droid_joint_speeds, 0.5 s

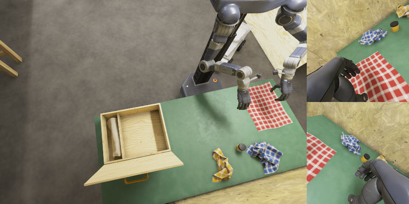R joints 23 19 -38 111 4 -87 21, 490 -128 1014, 3 8 -100, 100 0 3, 49, tips 15 15 125, 21 79 126, 4 80 126, -13 79 122, -28 81 109. L joints 50 60 -93 111 28 -74 64, 490 125 1013, 4 -9 -100, -100 0 -4, 52, tips 15 -13 125, 21 -80 125, 4 -80 125, -13 -81 122, -27 -83 109. Torso joints 695. Base. Camera 774 -808 2060, -38 9 -92, 23 97 0

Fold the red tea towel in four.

[0.00, 0.00, 0.00, 0.00, 0.00, 0.00, 0.00, 0.48, 0.000, 0.000, 0.000, 0.000, 0.000, 0.000, 0.000, 0.000, 0.000, 0.000, 0.000, 0.000, 0.000, 0.000, 0.000, -0.01, 0.00, 0.00, 0.00, 0.00, 0.00, 0.00, 0.46, 0.000, 0.000, 0.000, 0.000, 0.000, 0.000, 0.000, 0.000, 0.000, 0.000, 0.000, 0.000, 0.000, 0.000, 0.000, 0.000, 0.000, 0.201, 0.001]
